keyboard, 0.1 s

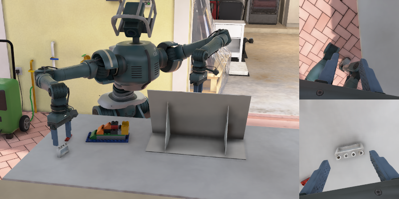R -358 664 1409, 0 100 1, -40 1 -91, 77. L 249 608 1811, -1 100 0, -51 0 -86, 40. Base. Camera 737, 0 33 94, 100 -1 0

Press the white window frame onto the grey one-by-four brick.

R> f1
